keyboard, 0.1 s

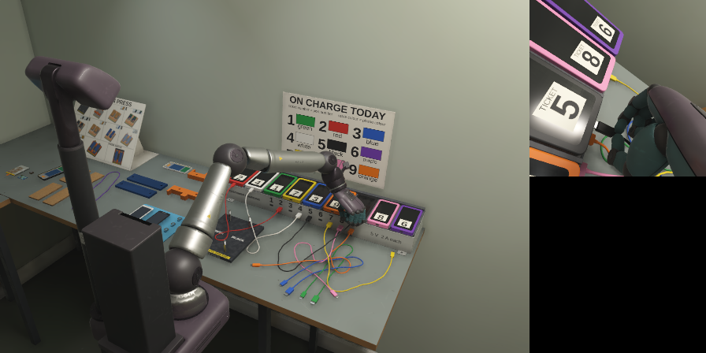R 294 912 1269, -4 100 -6, 80 0 -60, 0, tips 16 37 106, 19 52 108, 7 43 71, -10 41 63, -21 39 57. Base. Camera 1802, 0 49 87, 100 0 0

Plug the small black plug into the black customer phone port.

> d1 w2 index 0 -1 -1
